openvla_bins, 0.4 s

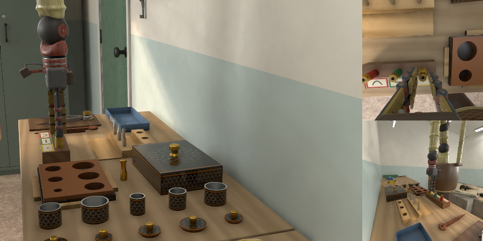R -350 23 1336, -1 97 24, 33 23 -92, 27. Camera 449, 1 -97 -25

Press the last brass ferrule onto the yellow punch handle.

127 120 126 129 128 129 52
